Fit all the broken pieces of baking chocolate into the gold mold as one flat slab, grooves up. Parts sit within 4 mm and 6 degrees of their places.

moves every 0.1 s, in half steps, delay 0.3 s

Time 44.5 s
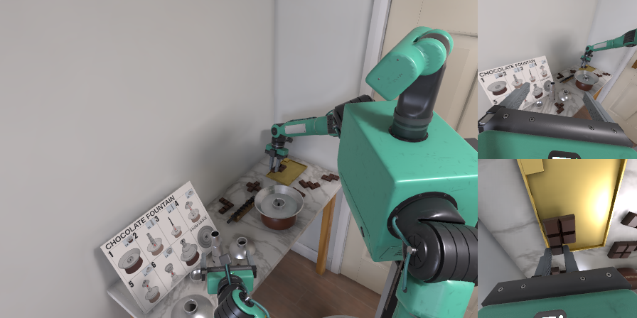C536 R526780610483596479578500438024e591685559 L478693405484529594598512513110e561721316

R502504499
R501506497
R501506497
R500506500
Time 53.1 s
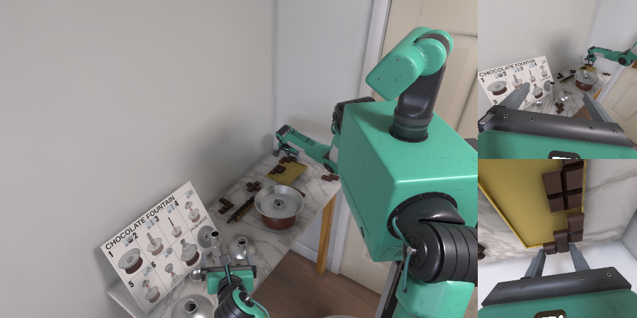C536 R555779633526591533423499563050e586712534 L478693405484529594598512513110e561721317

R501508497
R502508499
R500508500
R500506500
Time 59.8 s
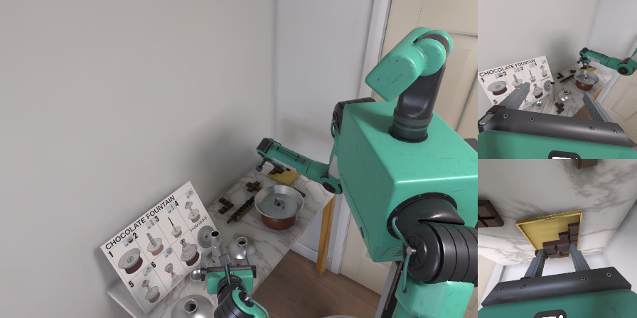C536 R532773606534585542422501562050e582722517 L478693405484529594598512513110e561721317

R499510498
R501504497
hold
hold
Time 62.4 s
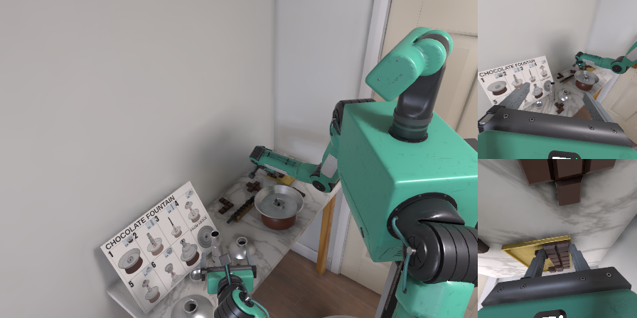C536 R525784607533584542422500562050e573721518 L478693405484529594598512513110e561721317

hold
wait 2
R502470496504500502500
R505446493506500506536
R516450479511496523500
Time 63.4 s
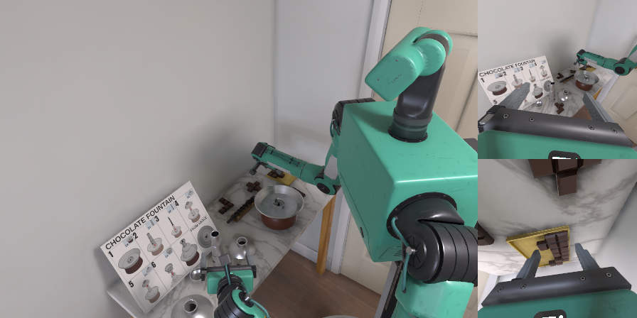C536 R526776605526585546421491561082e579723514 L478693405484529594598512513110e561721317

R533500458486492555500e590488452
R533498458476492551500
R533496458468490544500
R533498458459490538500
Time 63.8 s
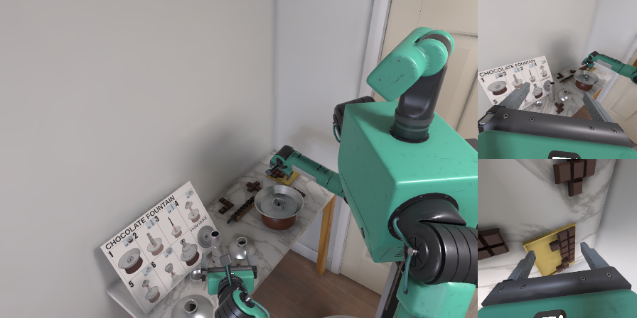C536 R533775595488585551428457554093e602726497 L478693404484529594598512513110e561721317

R530498457451490531500
R530498457447490520500
R530496457443490510500
R531498454443490498500
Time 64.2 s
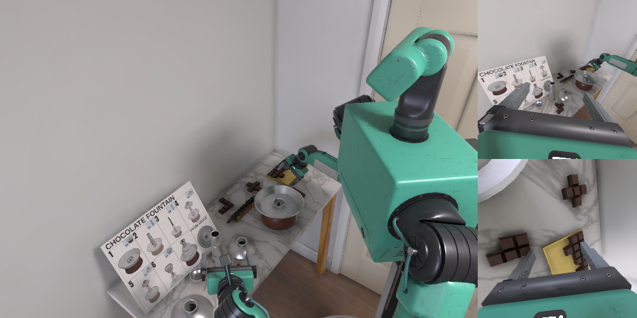C536 R541775585454585526441449563093e620720495 L478693404484529594598512513110e561721317

R532498456446490490500
R528502461454490485500
R523506468464492482500
R516516479478494485500
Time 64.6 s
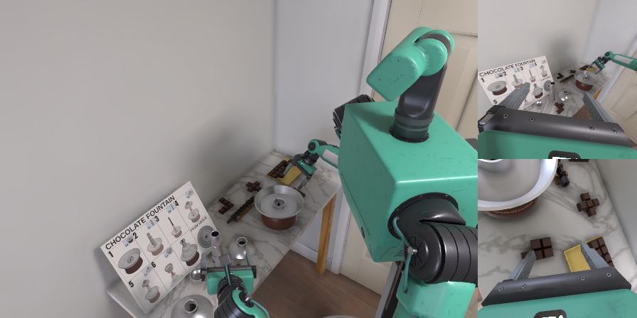C536 R547775576450585487438475575093e623716505 L478693405484529594598512513110e561721317

R510524489489496493500
R506522494
R503512498499500498500
R502504499
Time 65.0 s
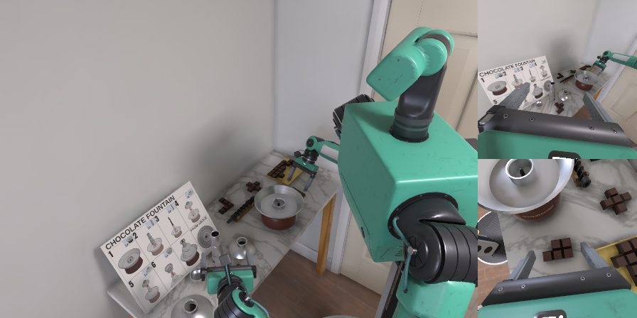C536 R551777570460585465433499574093e622714511 L478693405484529594598512513110e561721317

R499500498
hold
hold
R502498499
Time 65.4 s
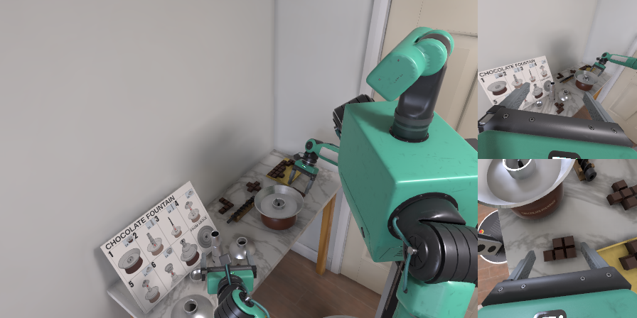C536 R551780570461585464433500574093e621714512 L478693405484529594598512513110e561721317

hold
R503500501
R504510502
R504520502503502501500
R503522501
R502518499
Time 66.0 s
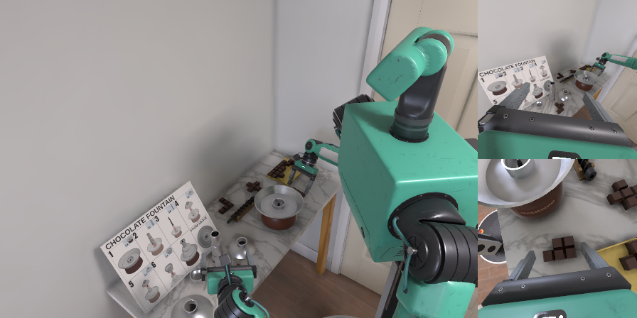C536 R551781570461585464433500574093e621714512 L478693405484529594598512513110e561721317

R502512499
hold
R502500499
R502498499500500500479
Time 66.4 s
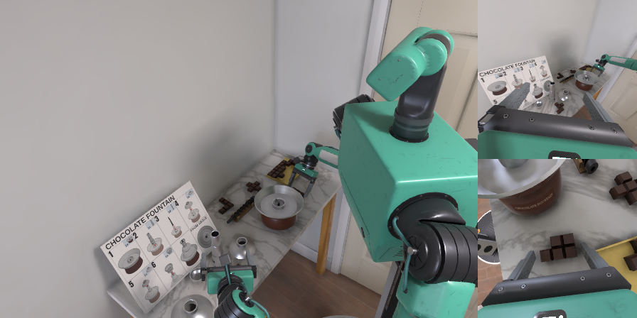C536 R551786571460585465434499575093e619715511 L478693405484529594598512513110e561721317

hold
hold
hold
hold
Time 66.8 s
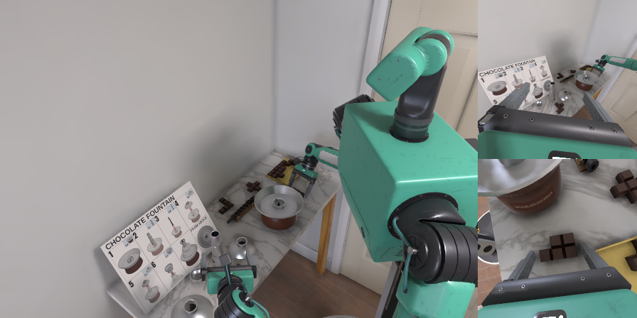C536 R551786571460585465434500575081e619715512 L478693405484529594598512513110e561721317

hold
R503468501500502500500
R504438507500508500500
R509432532500528500500
R514444556498550501500
R515466570499560503500
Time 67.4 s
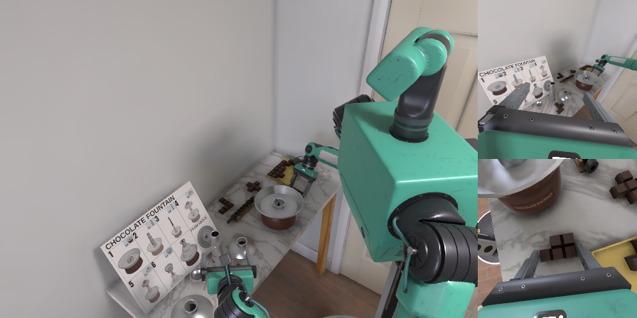C536 R551784571460585466434500575076e620715511 L478693405484529594598512513110e561721317

R515488573501562502500
R515498573502564499500
R517498573502564499500
R516498572500564500500
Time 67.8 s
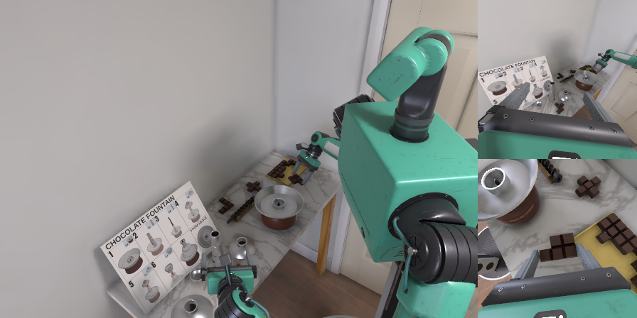C536 R554772582451585479460500592076e622715510 L478693405484529594598512513110e561721317

R518500571500564500500
R516500572502564499500
R516500572502562499500
R514502564502554499500
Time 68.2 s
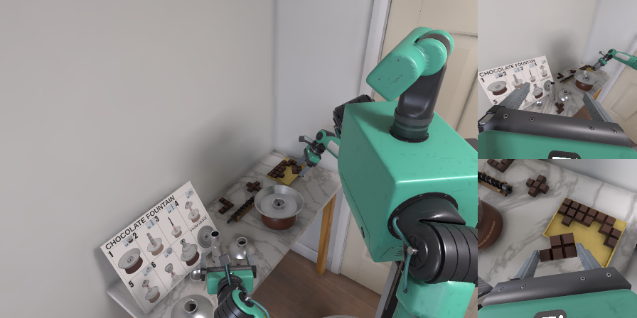C536 R557772598447585503507501600076e617718508 L478693405484529594598512513110e561721317

R512508549502544499500
R509516532502530499500
R506524518502518499500
R502520508
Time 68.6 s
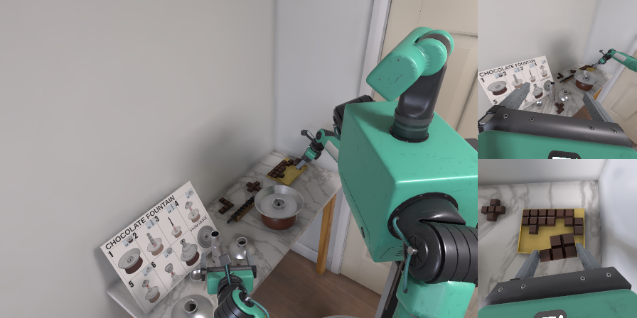C536 R560773614454585528553501585076e608721508 L478693405484529594598512513110e561721317

R503512501
R502504499501500502500
hold
hold
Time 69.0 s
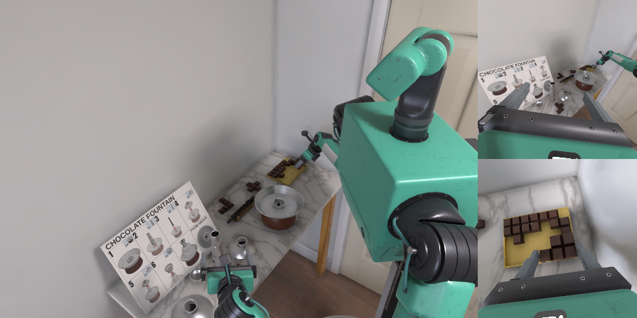C536 R561777618458585533562500578076e605722509 L478693405484529594598512513110e561721317

hold
R501504497
R498512497
R498514497500502500500
R501512497
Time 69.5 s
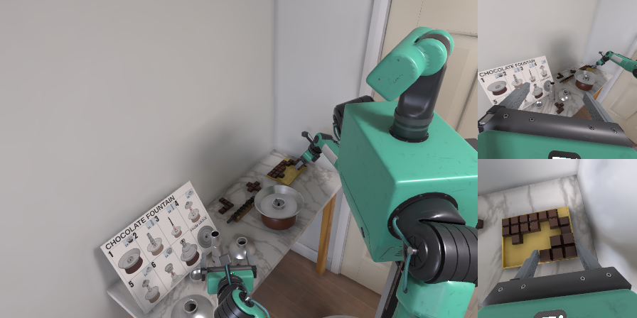C536 R561778618458584533562500578076e605722508 L478693405484529594598512513110e561721317

R502510499500500500500
R502508499
R502508499
R503508498
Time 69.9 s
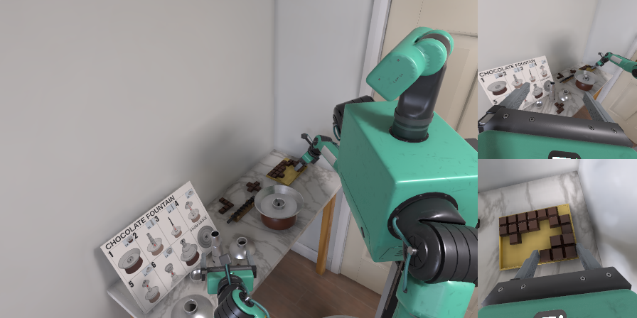C536 R561781617458584534563500578076e604722508 L478693405484529594598512513110e561721317

R503506498
R503504501
R503502501
R502500499
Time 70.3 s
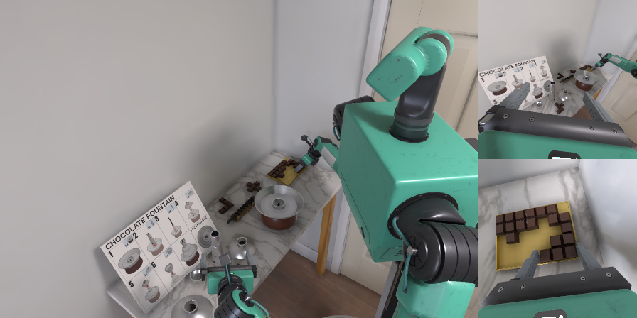C536 R561784618458584533563500578076e603722509 L478693405484529594598512513110e561721317

hold
R502500499500500500510
R502500499500500500507
hold
hold
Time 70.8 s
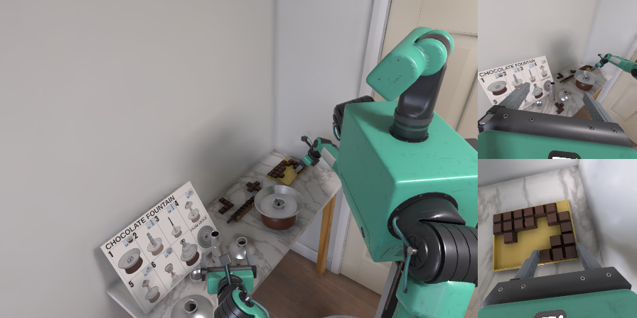C536 R561785618458584534563500578076e603722509 L478693405484529594598512513110e561721317

hold
hold
hold
hold
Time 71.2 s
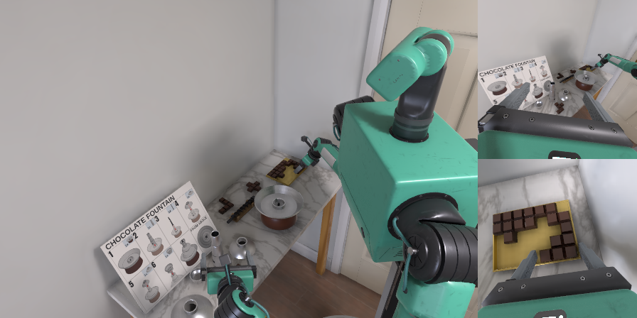C536 R561785618458584534563500578083e603722509 L478693405484529594598512513110e561721317

R500470496
R492440491498496501460
R462424471500482500460
R430430448500468500471
R408452429499458503500
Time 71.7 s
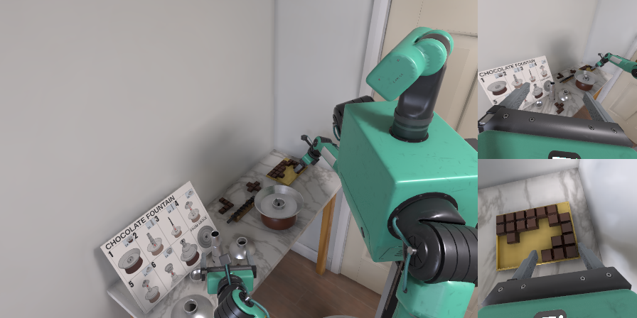C536 R561781617458584534562500578081e603722508 L478693405484529594598512513110e561721317

R398478421499452503500e498502497
R393494419499450503500e492502502
R393498419499450503500e483502507
R393498419499450503500
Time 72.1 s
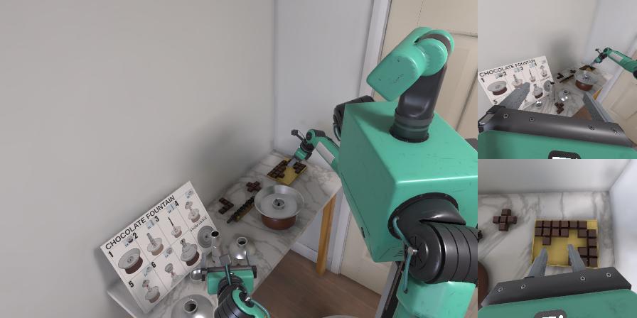C536 R545769606451584522541500591042e605723506 L478693405484529594598512513110e561721317

R393498419501450502500
R393498419500452500500
R394498418498452501500
R395496420499452503500
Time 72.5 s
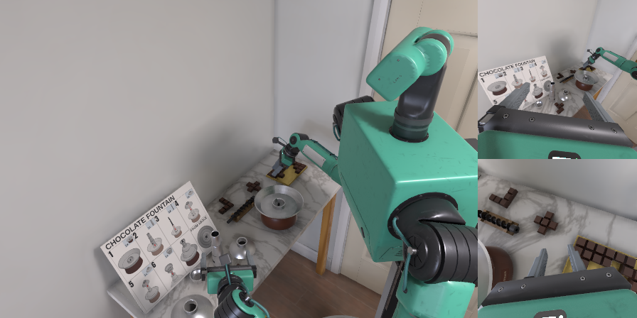C536 R521768589446584503506500600042e602723507 L478693405484529594598512513110e561721317

R395498420499452503500
R396496422498452501500
R398498421498452501500
R399500422498454501500
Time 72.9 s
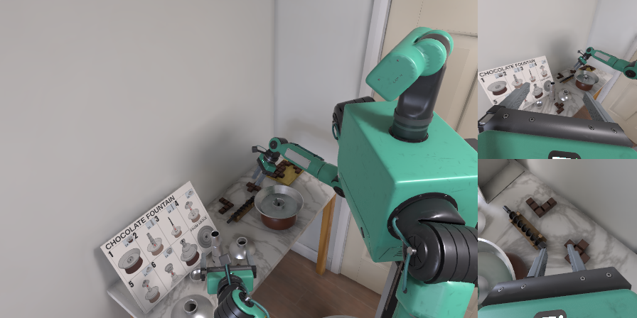C536 R498769572448584484470499595042e592724511 L478693405484529594598512513110e561721317

R403508425499456503500
R423524439499464503500
R446538455498474501500
R472540475498486501500
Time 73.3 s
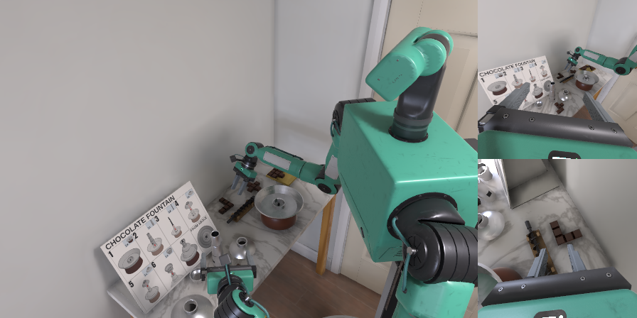C536 R473770553458584465436500577042e572722517 L478693405484529594598512513110e561721317

R489534490501494502500
R501522497
R502512499500500500500
R502504499
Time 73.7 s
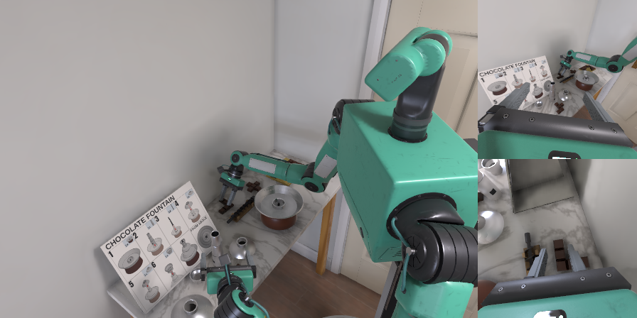C536 R465777547462583459427500568042e564720518 L478693405484529594598512513110e561721317

hold
hold
hold
R503508501500502500500
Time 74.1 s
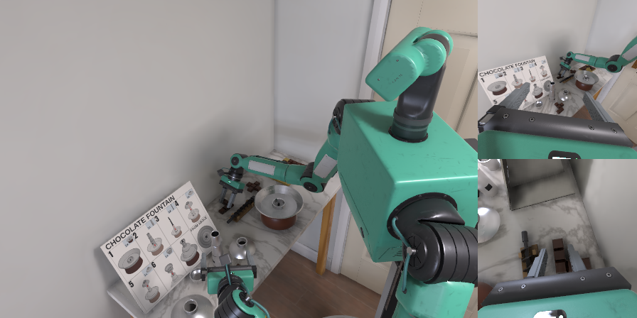C536 R465780547463583459426500568042e562720518 L478693405484529594598512513110e561721317

R504518502500504500500
R504520502
R503516501
R502508499
R501502497
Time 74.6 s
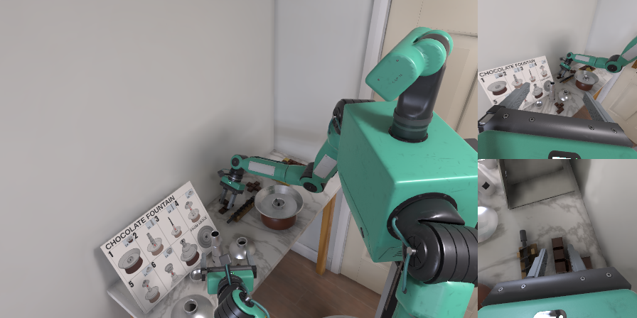C536 R465783548462583459427500569042e562720517 L478693405484529594598512513110e561721317

hold
R502498499
R502498499501500502478
hold
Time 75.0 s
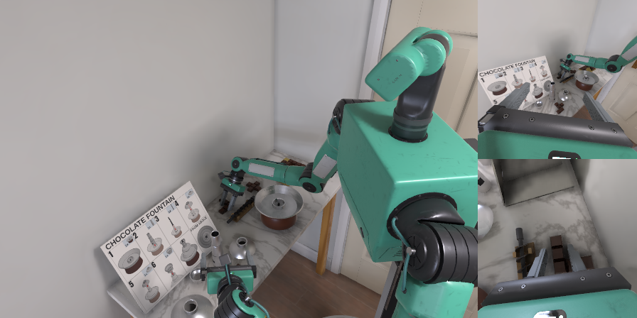C536 R465785548462583459427500569042e561720517 L478693405484529594598512513110e561721317

hold
hold
hold
hold
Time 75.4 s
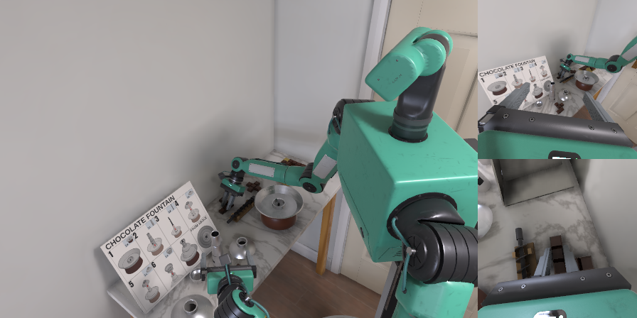C536 R465785548461583460427500569024e561721517 L478693405484529594598512513110e561721317

R505466501
R514438508
R549434532
R586448556
R607468572500508500500
R608486574499518498500
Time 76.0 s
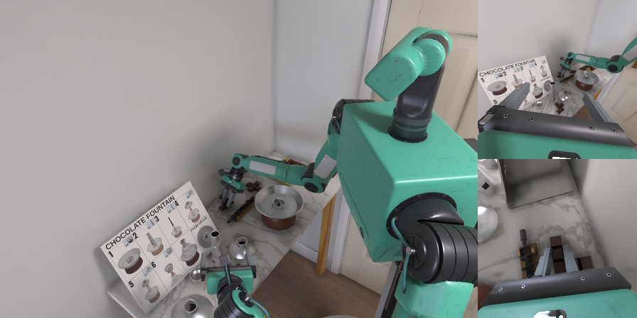C536 R466779549461583460428499569024e564721518 L478693405484529594598512513110e561721317

R597498564499538498500
R582498554500556500500
R577498548500564500500
R578498550502564499500
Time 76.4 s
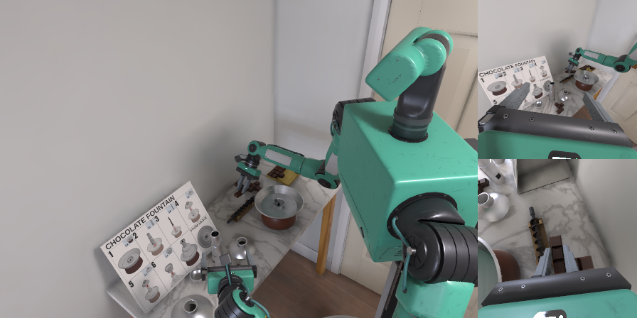C536 R489772565458583464435500576024e584720521 L478693405484529594598512513110e561721317

R576498551502564499500e548512447
R576498551501566502500e538512446
R576498551501566502500
R575498549500564500500
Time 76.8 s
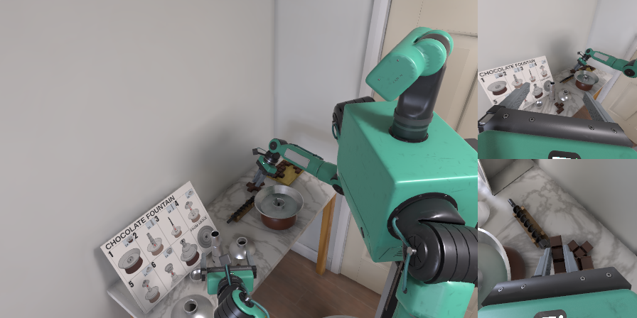C536 R503772574447583483470500595024e593723512 L478693404484529594598512513110e561721317

R575498549502564499500
R573500550502564499500
R565504543500556500500
R551510533500544500500
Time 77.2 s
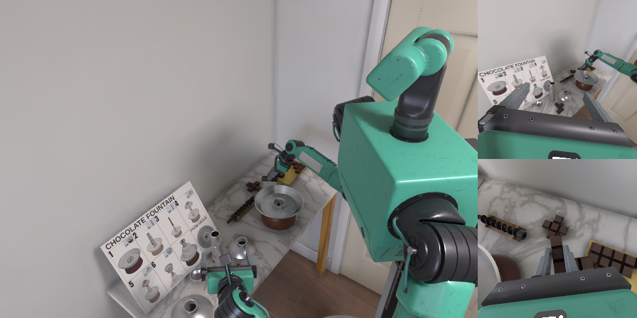C536 R522772587445583513524501597024e600726497 L478693405484529594598512513110e561721317

R534518522502530499500
R519524512502518499500
R509522504500508500500
R503512501
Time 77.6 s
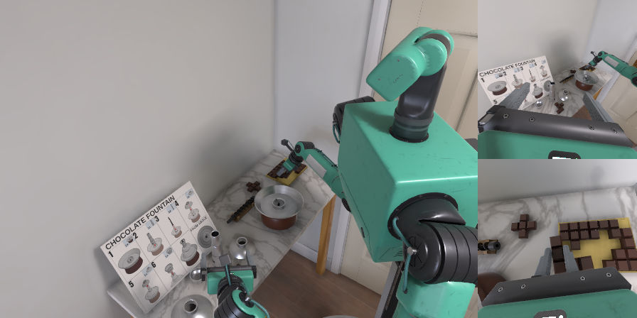C536 R534774595453582532558501581024e596728491 L478693405484529594598512513110e561721317

R502504499
hold
R501500497
hold
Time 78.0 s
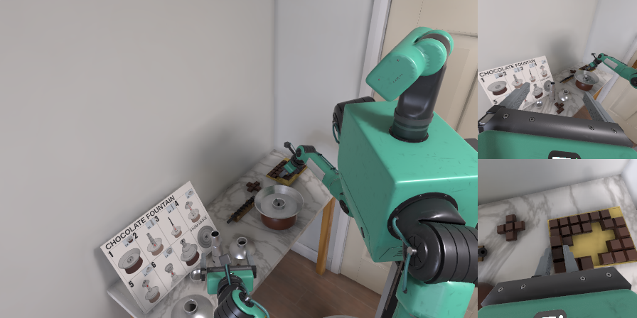C536 R536778597456582535563501578024e595728490 L478693405484529594598512513110e561721317

R502498499
hold
R502498499
R500508500
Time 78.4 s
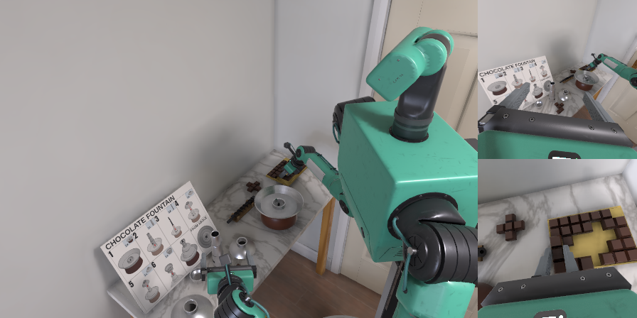C536 R536778596455582535562501578024e595728490 L478693405484529594598512513110e561721317

R500516500
R500516500
R502512499
R502510499
R502508499
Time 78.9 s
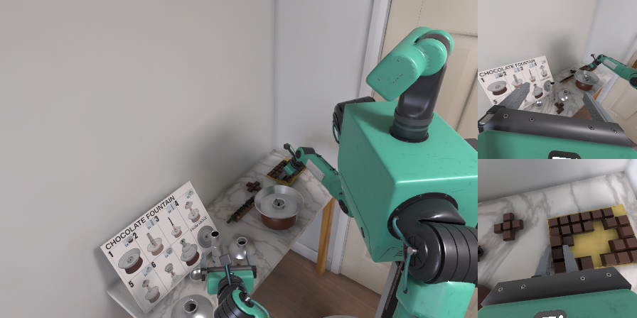C536 R536781597455582535562501578024e595728491 L478693405484529594598512513110e561721317

R502508499
R503506498
hold
R502500499
